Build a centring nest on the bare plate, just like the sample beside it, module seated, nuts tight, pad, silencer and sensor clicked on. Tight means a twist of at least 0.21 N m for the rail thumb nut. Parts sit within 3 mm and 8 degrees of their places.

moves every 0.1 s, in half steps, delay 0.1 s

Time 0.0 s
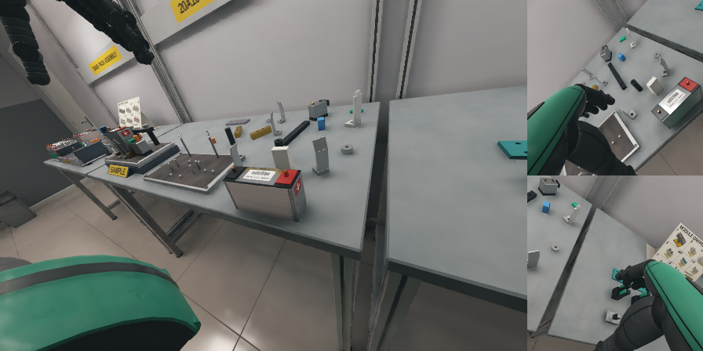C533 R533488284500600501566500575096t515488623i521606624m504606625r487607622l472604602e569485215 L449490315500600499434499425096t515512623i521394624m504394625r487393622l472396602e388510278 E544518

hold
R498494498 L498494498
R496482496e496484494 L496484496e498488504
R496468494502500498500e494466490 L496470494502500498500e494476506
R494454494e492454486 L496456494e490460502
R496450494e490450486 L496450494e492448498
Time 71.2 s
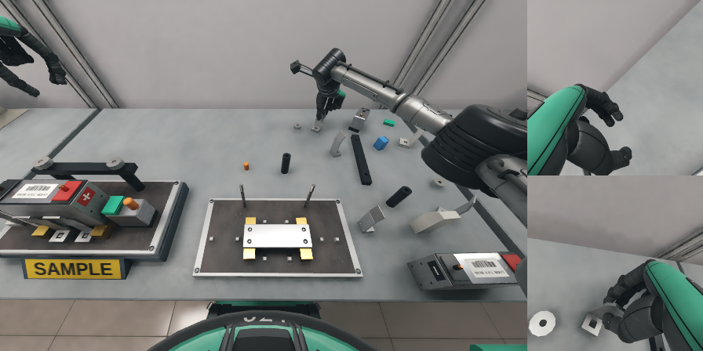C553 R553595392501600500559500581006t515535624i524556625m506554625r490540567l479539560e577545295 L392542338499600499482499402036t515479624i524428625m507428626r490460566l478461559e373534242 E500545

Ri500496500
Ri500498499m500497499r500500499l500500499
Rt500508497i499496498m500494498r500500497l500500498
Rt501513495i498494497m499492497l500500497
R500492500r500500497l501500497
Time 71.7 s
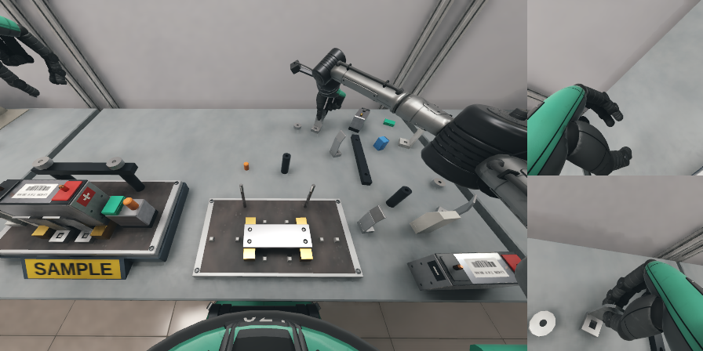C553 R553595392501600500559500581001t515537624i524552625m507553625r490540565l479539559e577545295 L392542338499600499482499402036t515479624i524428625m507428626r490460566l478461559e373534242 E500545

R500474500t501513496i498493498m499493497r500500497
R500460500500500502500r500500497l501501498e504478502
R500456500i498493497r500500497l500500498
R500464500t502514495r500500497l500500498
R498482498
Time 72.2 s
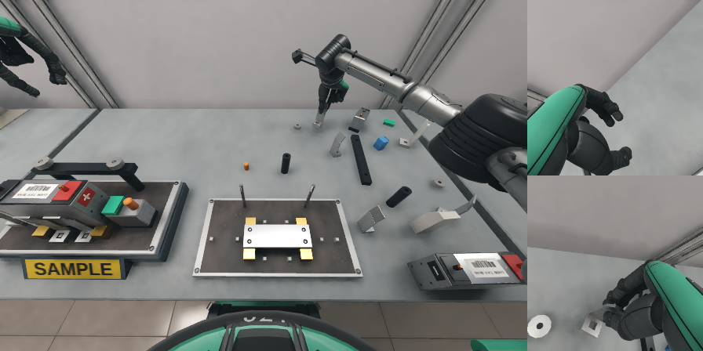C553 R553588392500600500559500581000t515537624i523551625m506551625r490540560l479540555e578541295 L392542338499600499482499402036t515479624i524428625m507428626r490460566l478461559e373534242 E500545

Rr500501497l500501498
R500498500
hold
R498496496500496500500t501513495r499501499l500501498
R493494484500486500500
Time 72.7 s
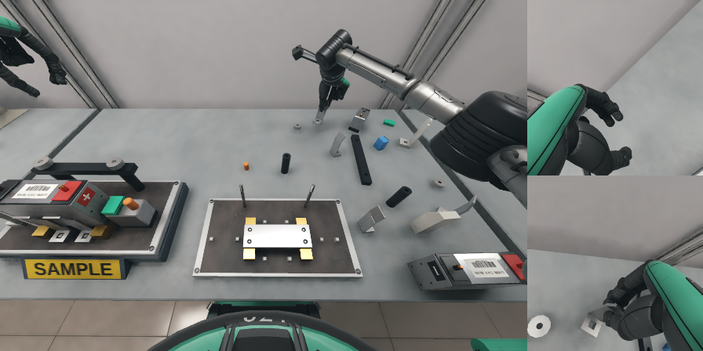C553 R553586392500600499559500581000t515537624i523552625m506551625r490541557l479541552e578540295 L392542338499600499482499402036t515479624i524428625m507428626r490460566l478461559e373534242 E500545

R491492472500474500500
R486488463500462500500r500502499
R482484455500454500500
R480484449500448500500e560496465
R479482447498444500500
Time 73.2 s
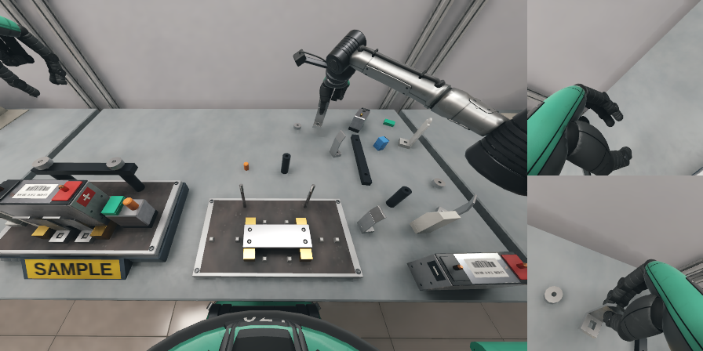C553 R549584383501600500530499595000t515537624i523552625m506551625r490543556l478542551e590542290 L392542338500600499482499402036t515479624i524428625m507428626r490460566l478461559e373534242 E500545

R477482447498444500500
R477484447498444502500
R478482449500444502500
R480482449500444502500
R477482447498444502500
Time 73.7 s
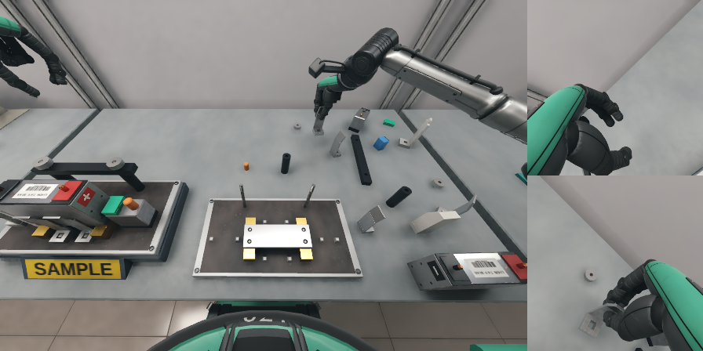C553 R544579369502600501478499598000t515537624i523552625m506551625r490543556l478542551e603541280 L392542338500600499482499402036t515479624i524428625m507428626r490460566l478461559e373534242 E500545

R477482447498444502500
R477482447500444500500e521494477
R478482449500444500500e517492481
R478480449498444502500
R478480449498444502500
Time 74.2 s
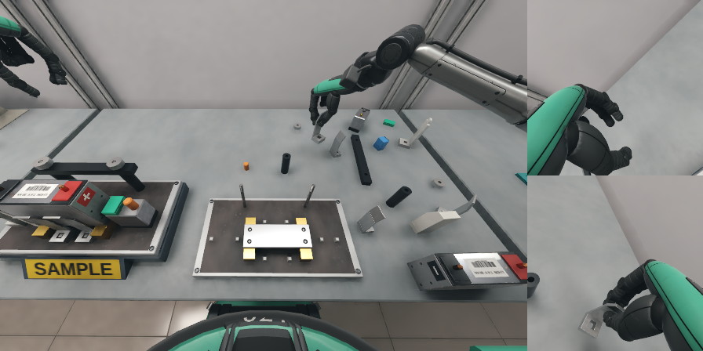C553 R539575354502600501433500574000t515537624i523552625m506551625r490543556l478542551e610540274 L392542338499600499482499402036t515479624i524428625m507428626r490460566l478461559e373534242 E500545

R479482447498444500500
R477482447500442500500
R478482449500442502500
R478482449498444502500
R478482449498444500500e492496510
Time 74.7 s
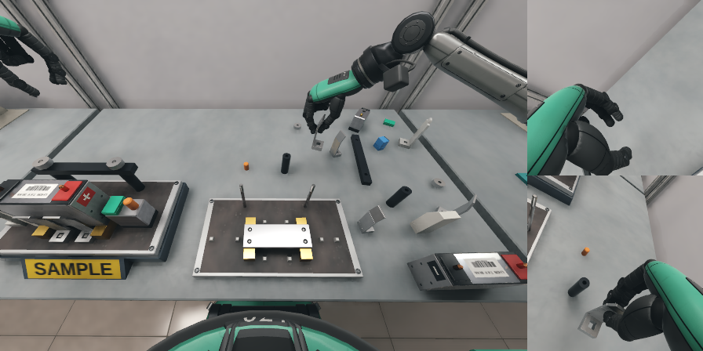C553 R534570340501600502405500530000t515537624i523552625m506551625r490543556l478542551e611541273 L392542338499600499482499402036t515479624i524428625m507428626r490460566l478461559e373534242 E500545

R478484449498444500500
R478482449498444502500
R478482449498444502500i499494498
R478482449500444500500
R478482449500444500500
